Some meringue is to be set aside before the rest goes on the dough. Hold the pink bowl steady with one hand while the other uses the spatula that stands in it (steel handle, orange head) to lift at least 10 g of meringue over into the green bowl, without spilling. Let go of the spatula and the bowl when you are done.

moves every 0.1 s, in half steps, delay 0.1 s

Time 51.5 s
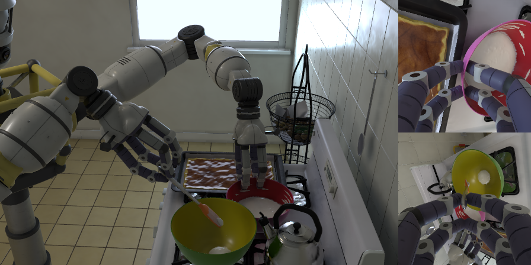C529 R477671513569572488434568532003t530487733i529514734m471509733r471491733e350665444 L546731577505594467513466407000t529510734i529489734m471489733r471513734e493641713

R540518506502506518500i502454474
R541518503501508521500i502454474
R531516504501506516500i502454474
R513504502i502454475
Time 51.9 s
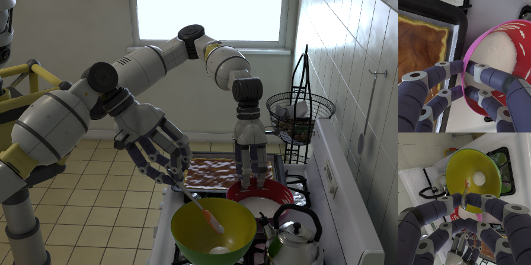C529 R484675514558580487427559535003t530487733i529514734m471509733r471491733e357660454 L546731577505594467513467407000t529510734i529489734m471489733r471513734e493641712

R500488500i502454474
R490470501497500491500i502454474
R485456507497500486500i502454474
R487454517497498480500i502454474
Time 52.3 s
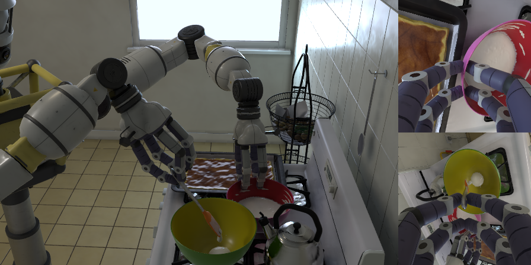C529 R485674514556582486426557536003t530487733i529515734m471509733r471491733e359658456 L546731577505594467513466407000t529510734i529489734m471489733r471513734e493641713

R493462530498496475500i502454474
R504482543497492473500i502454474
R516502556498490469500i502454474
R529518562501488470500i502454474
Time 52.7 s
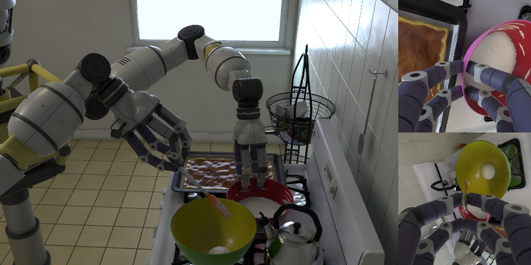C529 R484665520569571487436569533002t530487733i529515734m471509733r471491733e356659453 L546731577505594466513466407000t529510734i529489734m471489733r471513734e493641713

R539528565502486474500i502454474
R547536566501484478500i502454474
R556540568499484485500i502454474
R562544566501484489500i502454474
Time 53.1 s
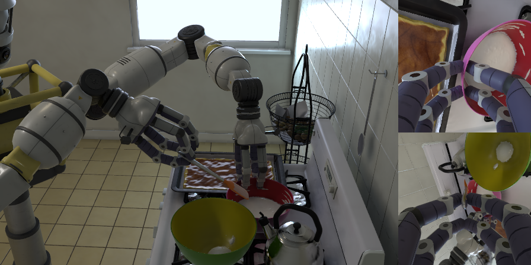C529 R492670533582557493447580528002t530487733i529515734m471509733r471491733e358668453 L546731577505594467513466407000t529510734i529489734m471489733r471513734e493641712

R563548563502484493500i502454474e526546533
R558554552501486496500i502454474e524550534
R548562543501488497500i502454474e517542526
R536576532i502454474e510540516
